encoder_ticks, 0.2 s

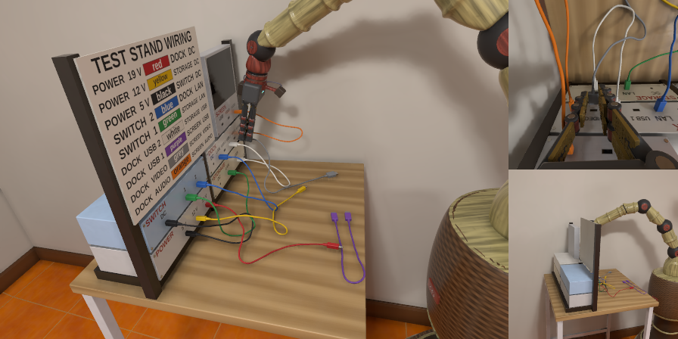R joints 32 30 10 78 6 46 -26, 677 -387 154, 26 -9 -96, 18 98 -4, 19. Torso joints 115. Base. Camera 515 573 549, 14 -87 -48, -99 -10 -10
2417,2392,2161,2937,2111,2569,1755,19,115,0,0,2048

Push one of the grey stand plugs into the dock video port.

2415,2397,2160,2930,2108,2569,1756,0,115,0,0,2048
